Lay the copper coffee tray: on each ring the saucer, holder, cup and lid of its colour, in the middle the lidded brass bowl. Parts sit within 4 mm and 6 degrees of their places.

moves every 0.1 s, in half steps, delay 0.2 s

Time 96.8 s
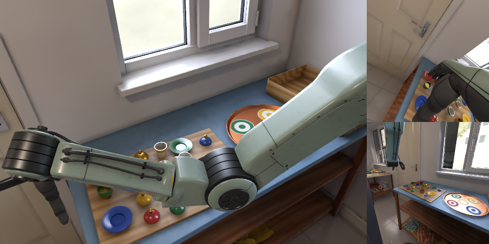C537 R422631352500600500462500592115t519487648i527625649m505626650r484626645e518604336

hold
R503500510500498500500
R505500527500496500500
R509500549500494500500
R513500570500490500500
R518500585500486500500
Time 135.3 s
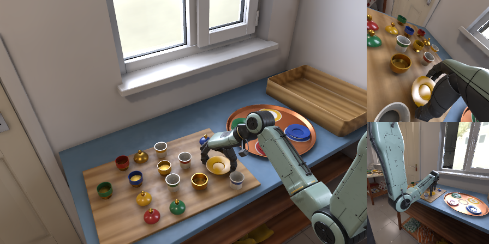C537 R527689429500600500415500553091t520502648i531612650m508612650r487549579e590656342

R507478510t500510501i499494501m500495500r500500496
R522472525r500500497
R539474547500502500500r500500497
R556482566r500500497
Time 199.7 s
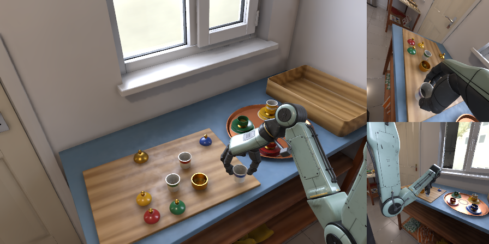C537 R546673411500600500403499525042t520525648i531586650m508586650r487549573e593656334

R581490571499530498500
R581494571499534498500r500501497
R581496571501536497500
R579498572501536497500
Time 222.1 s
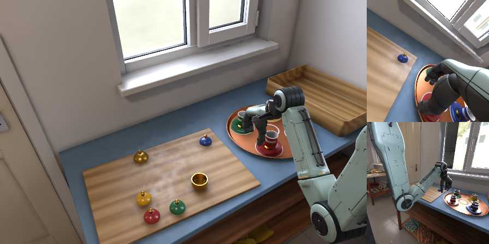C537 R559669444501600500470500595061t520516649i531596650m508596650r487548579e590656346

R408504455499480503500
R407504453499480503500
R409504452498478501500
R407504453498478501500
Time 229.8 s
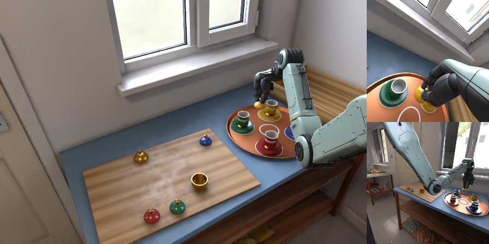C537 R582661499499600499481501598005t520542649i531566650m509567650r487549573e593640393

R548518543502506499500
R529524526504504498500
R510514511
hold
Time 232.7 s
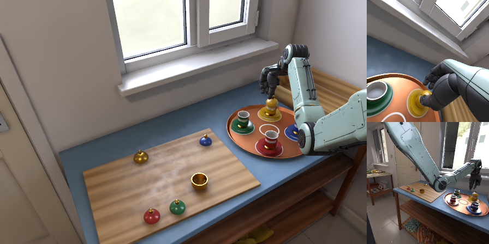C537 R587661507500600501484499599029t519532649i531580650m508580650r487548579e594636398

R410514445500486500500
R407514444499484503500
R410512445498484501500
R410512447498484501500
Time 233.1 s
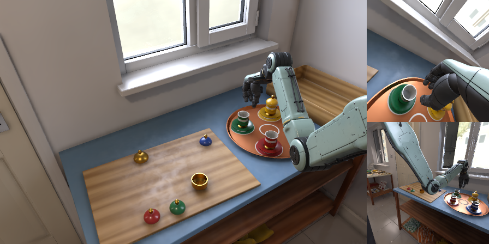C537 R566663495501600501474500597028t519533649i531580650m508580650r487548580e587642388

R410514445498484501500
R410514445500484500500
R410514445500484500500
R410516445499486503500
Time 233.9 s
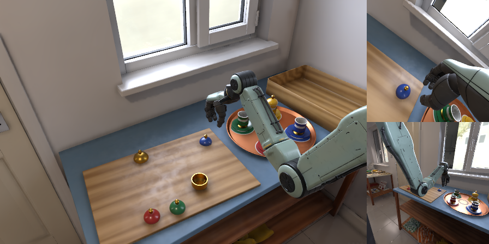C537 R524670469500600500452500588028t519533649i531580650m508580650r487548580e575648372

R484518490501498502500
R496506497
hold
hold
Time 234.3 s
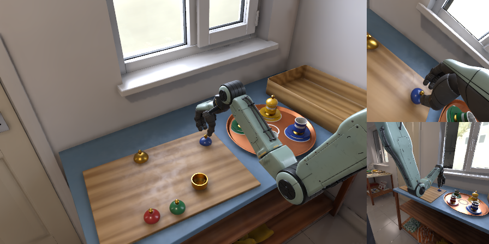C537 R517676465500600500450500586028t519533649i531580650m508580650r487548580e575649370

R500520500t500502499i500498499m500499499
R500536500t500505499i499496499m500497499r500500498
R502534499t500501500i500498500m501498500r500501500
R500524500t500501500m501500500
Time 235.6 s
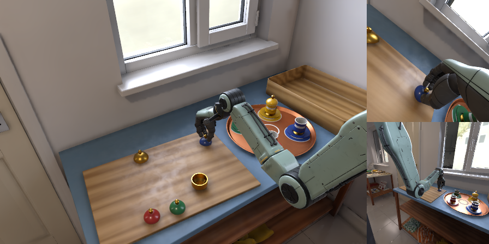C537 R518683465500600500450500586019t520537649i531575650m508575650r487549580e576650368

Rt500504500i500495500m500495500
Rt500505500i500494500m500495500
Rt499500500i500496500m500497500
Rt500504499i499498499m500498499r500500499
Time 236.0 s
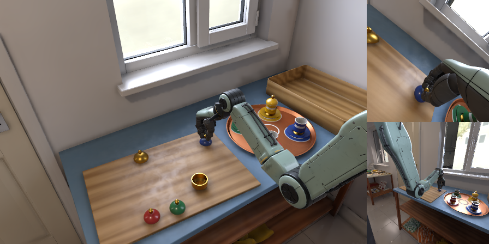C537 R518683465500600500450500586007t520542649i531568650m508569650r487549580e576650368

R500502500t500505498r500500496
R501500502i499500499
R507486501t501504499r500500496
R516472501500502500500i500498499r500501497
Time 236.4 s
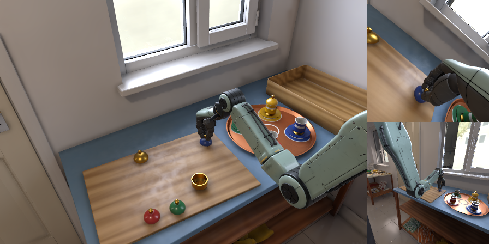C537 R518683465500600500450500586006t519542649i531567650m508567650r487549578e576650368

R538466505500504500500
R563468509500508500500
R583474510498510501500
R595478510499512498500
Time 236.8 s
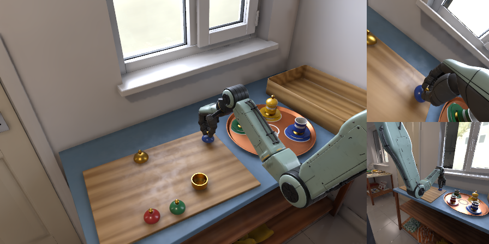C537 R524677466500600500452499588006t520543649i531567650m508567650r487550574e578650368

R598480513499516498500
R600484512500518500500
R599486510499518498500
R599486510499518498500
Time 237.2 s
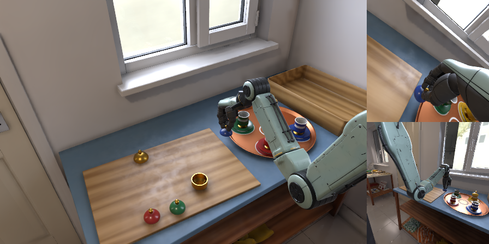C537 R545672468499600500461500592006t520543649i531567650m508567650r487550574e584652367

R600484512499518498500
R598484513499518498500
R598484513501518497500
R598484513501518497500
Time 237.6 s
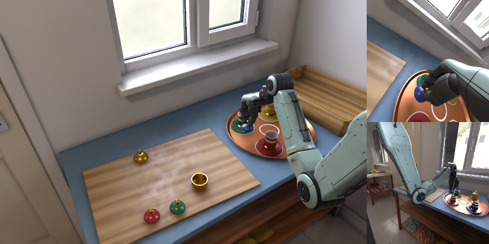C537 R565670470499600500473500596006t520543649i531567650m508567650r487550574e588652367

R600484512500518500500
R600484512500518500500
R600486512499518498500
R598486511499516498500
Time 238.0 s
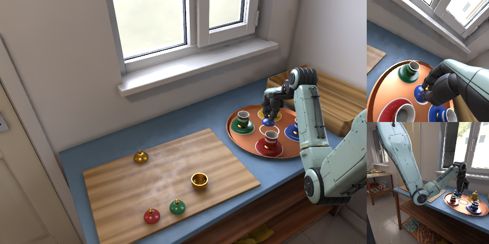C537 R587666473499600500486500599006t520543649i531567650m508567650r487550574e593651369

R593490511499514498500
R583494510499512498500
R564500508501508497500
R546508506501504497500
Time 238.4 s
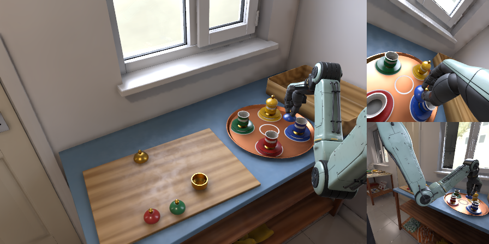C537 R609664475499600499499501600006t520543649i531567650m508567650r487550574e600650373

R524508504
R505502502500502500500
hold
hold
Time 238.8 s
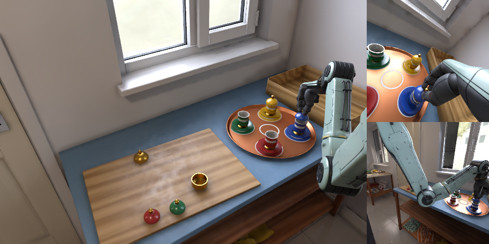C537 R620664477500600500503500600006t520543649i531567650m508567650r487550574e603649374

R499510498
R501520497
R502520499
R500512500502500499500
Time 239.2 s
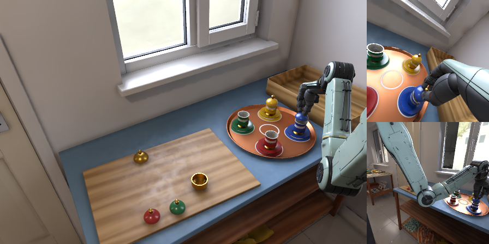C537 R619665477500600500503500600006t520543649i531567650m508567650r487550574e603649374

R500506500
hold
hold
R500500500t499503499i500499500
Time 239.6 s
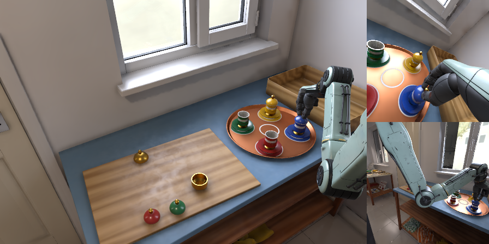C537 R620668477500600500503500600006t520543649i531567650m508567650r487550574e602649372

Rt500501500m500499500
Rt500499500i500501500m500501500
hold
R500498500t500499500i500501500m500501500
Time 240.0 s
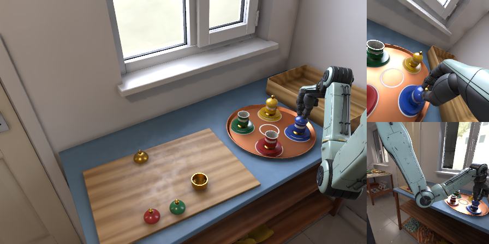C537 R620668477500600500503500600006t520543649i531567650m508568650r487550574e602650372

R500494500t500499500i500501500m500501500
R500480500t500497500i500503500m500503500
R496466497t500494500i500507500m500508500r500500502
R476458483500496500500t500491500i500510500m500510500r500499504
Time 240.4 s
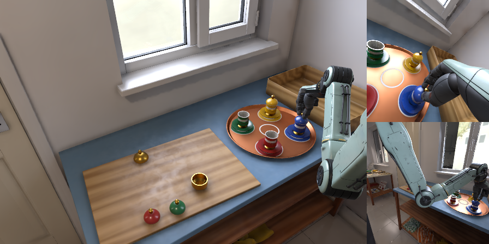C537 R620668477500600500503500600009t520541649i531569650m508569650r487550574e602649372

R454460467498492501500t500494500r500499504
R434474453498490501500r500499503
R420490444500486500500r500500502
R414504440500482500500i499501500
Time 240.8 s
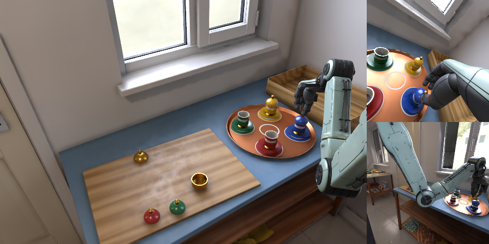C537 R613659472500600500499500600027t520533649i531579650m508579650r487549578e600650371

R413510439498482501500r500500501
R413512439498482501500
R414512440498480501500
R414512440498478501500
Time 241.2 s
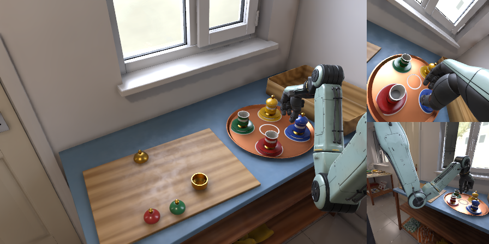C537 R594659459500600501487499599029t520532649i530580650m508580650r487549580e594654359

R416512439498478501500
R416512439498478501500
R413510439499476503500
R414510440499476503500
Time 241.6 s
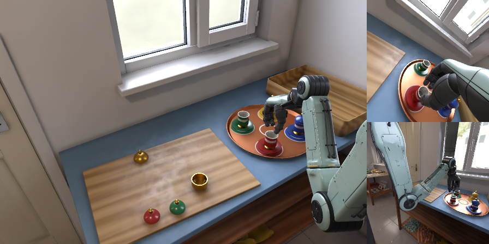C537 R577662447501600501473500596029t520532649i530580650m508580650r487548580e592655350

R414512440498476501500
R414512440498476501500
R416512439499476503500
R416512439499476503500
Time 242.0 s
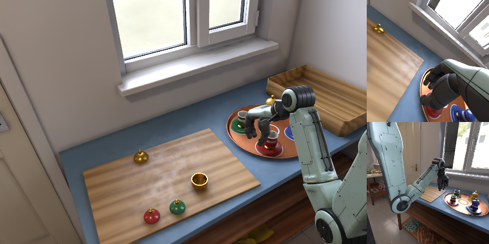C537 R558664433501600500457500590029t520532649i530580650m508580650r487548580e592656340

R414512440499476503500
R414510440499476503500
R414512440498478501500
R414512440498478501500
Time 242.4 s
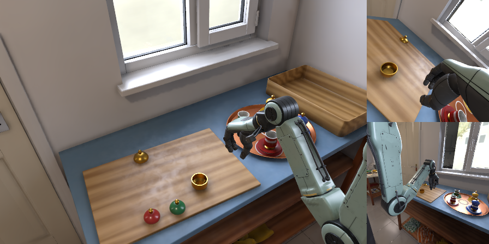C537 R540666420501600501441500581029t520532649i530580650m508580650r487548580e594656334

R414510440499478503500
R413512439499480503500
R413512439499480503500
R414512440499480503500
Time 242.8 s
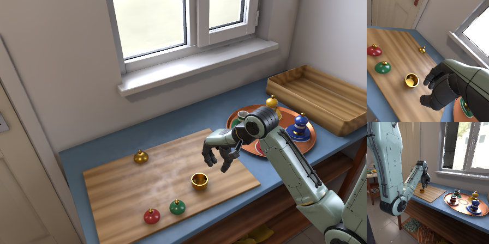C537 R521669407501600501428500570029t520532649i530580650m508580650r487548580e595656335

R415512442498482501500
R418514445498486501500
R425516448499488503500
R442520460499490503500
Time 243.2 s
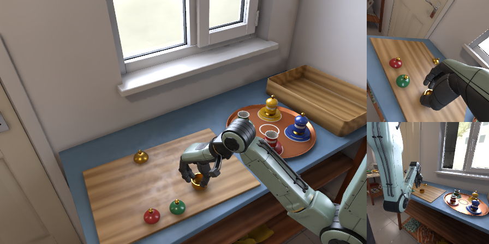C537 R502671393501600501419501559029t520532649i530580650m508580650r487548580e591656338

R461520472499494503500
R480512488
R495504498498498501500
hold
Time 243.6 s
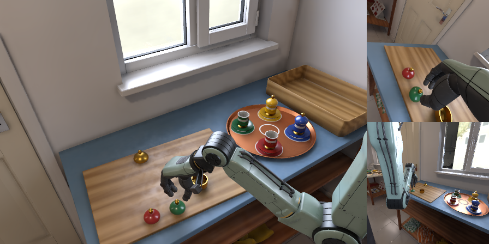C537 R489676384501600501415500553029t520532649i530580650m508580650r487548580e587656340

R500500500
R500504500t500503500i500498500m500497500
R500520500t500503499i500499500m500498499
R500534500t500505499i500498500m500497499r500500498
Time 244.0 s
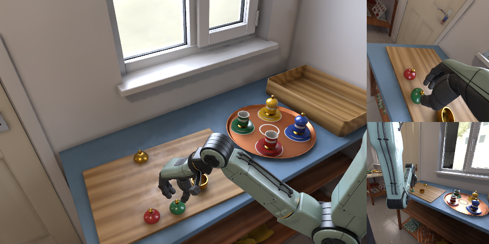C537 R489676384500600500415500552029t520532649i530580650m508580650r487548580e587656340

R500532500t499500500i501500500m500499500r499500500
R500524500t500503500i500498500m500498500r500500499
R500514500r500500497
Rt500499500m500501500r500500501
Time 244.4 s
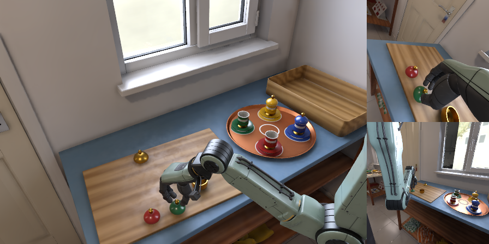C537 R488682384500600500415500552023t519536648i531578650m508577650r486548579e589656338

Rt500498500m500501500r500500502
hold
Rt500501500i500498500m500498500
Rt500504500i500495500m500495500
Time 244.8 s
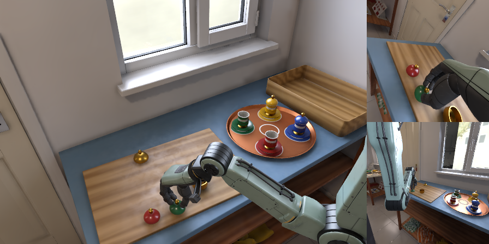C537 R488683384500600500415500552022t519536648i530577650m508577650r486548580e590656338

Ri500495500m500495500
Rt500504500i500495500m500495500
Rt500504500i500495500m500495500
Ri500494500m500495500
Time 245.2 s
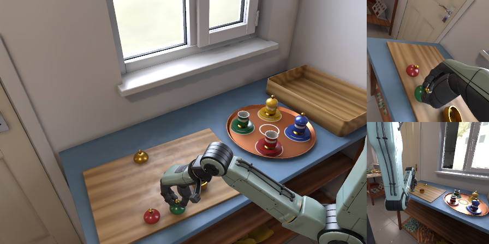C537 R488683384500600500415500552012t520540648i530571650m508571650r486548580e590656338

Rt500504500i500494500m500495500
Rt500499500m500494500
Rt500502499i500498499m500499499
Rt500505499m500499499r500500497
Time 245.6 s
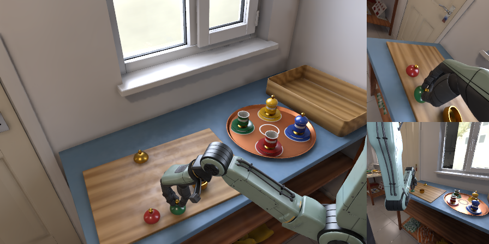C537 R488683384500600500415500552006t520541649i531566651m508566651r486548580e590656338

R500498500t500507499i500498499m500499499r500500496
R501482502
R503464505501502502500r500501497
R517454525500504500500
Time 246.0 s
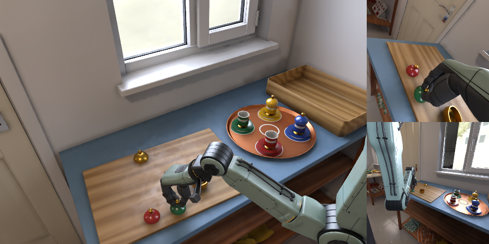C537 R489681384500600500415500552005t520542649i531566650m509567650r486549576e589656339

R531450549500506500500
R546460569500510500500
R555474582500514500500
R559484587499516498500
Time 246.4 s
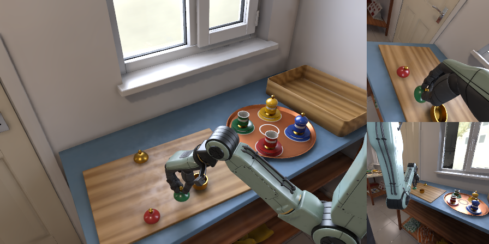C537 R493672391499600500417499556005t520542649i531566650m509567650r486550574e587656340

R560488588501518497500
R558490589502518499500
R558492589502520499500
R560494588502522499500
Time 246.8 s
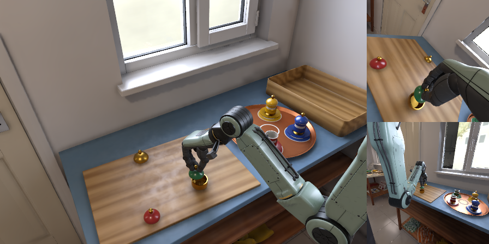C537 R508669413499600500426500567005t519542649i531566650m509567650r486550574e586656344

R558492589502522499500
R558492589502522499500
R558492589501522497500
R560492588501522497500t501505498m499497498r500500499
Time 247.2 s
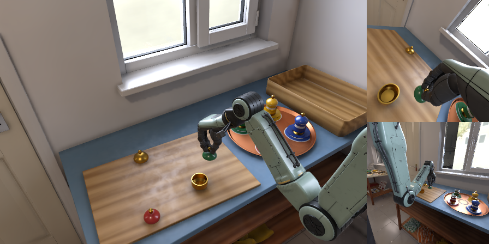C537 R520667431499600500436500577005t519542649i531566650m509567650r486550574e584655349

R558492589502522499500
R559492591502522499500
R559492591502520499500
R558492589502520499500
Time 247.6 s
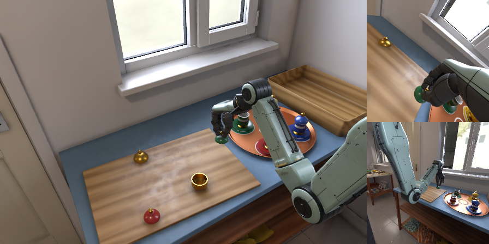C537 R533666451499600499450500586004t520542648i531566650m508566649r486550573e582653359

R560492588502520499500
R558492589502518499500
R558492589502518499500
R556494584502516499500
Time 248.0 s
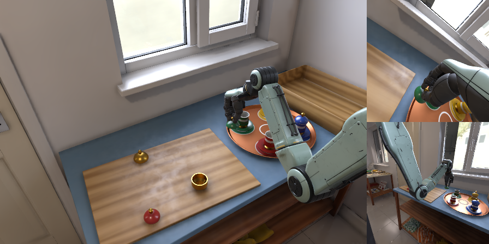C537 R548664473499600499465500594004t520543648i531566650m508566649r486550573e583649374

R550498578502512499500
R538506562502510499500
R525512541
R513508521
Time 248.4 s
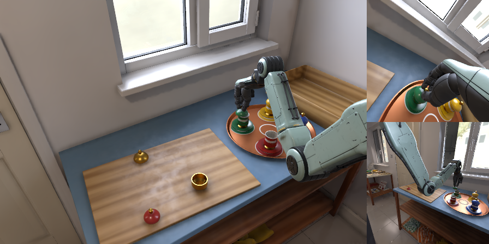C537 R559663489499600499473501596004t520543648i531566650m508566649r486550573e584644384

R503502505502502499500
Ri499497499m500499500
R497500499502500499500
R497502499
